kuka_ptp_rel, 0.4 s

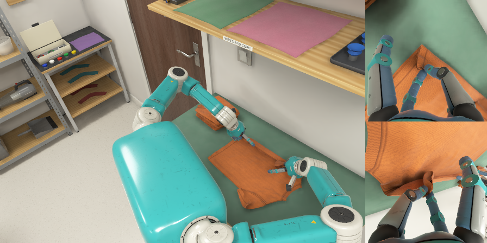R joints 85 41 -94 88 114 -30 -31, 512 -10 873, 11 65 -75, 14 74 66, 0, tips 0 -5 125, 75 0 122, 0 6 128, -75 0 122. L joints 70 64 -83 121 -130 73 93, 466 260 839, 43 8 -90, 88 19 43, 0, tips 0 5 124, 75 0 122, 0 -7 123, -76 0 122. Torso joints 411. Base. Camera -73 -570 1895, 22 70 -68, 90 -42 -14

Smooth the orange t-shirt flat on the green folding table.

R: PTP_REL {A1 -3.41, A2 1.44, A3 1.77, A4 2.87, A5 -0.09, A6 -0.90, A7 -5.70}
R: GRIP(0.2)
L: PTP_REL {A1 -1.66, A2 -0.26, A3 -0.85, A4 4.06, A5 -6.52, A6 2.73, A7 4.72}
